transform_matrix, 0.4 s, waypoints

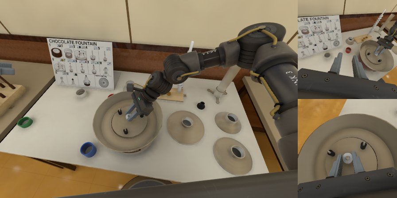R 424 54 154, -18 65 -74, 96 26 -1, 26. L 490 409 389, 54 -61 -57, -75 -66 0, 28. Base. Camera 125 -6 641, 62 -6 -78, -9 -100 0
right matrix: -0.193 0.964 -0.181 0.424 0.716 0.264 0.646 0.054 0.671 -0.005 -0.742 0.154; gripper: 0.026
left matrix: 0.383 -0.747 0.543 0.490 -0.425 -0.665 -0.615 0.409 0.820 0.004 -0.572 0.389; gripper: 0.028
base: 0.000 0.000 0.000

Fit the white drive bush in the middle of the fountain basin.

right matrix: -0.192 0.965 -0.180 0.424 0.716 0.263 0.646 0.053 0.671 -0.005 -0.742 0.129; gripper: 0.000
left matrix: 0.383 -0.747 0.543 0.490 -0.425 -0.664 -0.614 0.409 0.820 0.004 -0.572 0.389
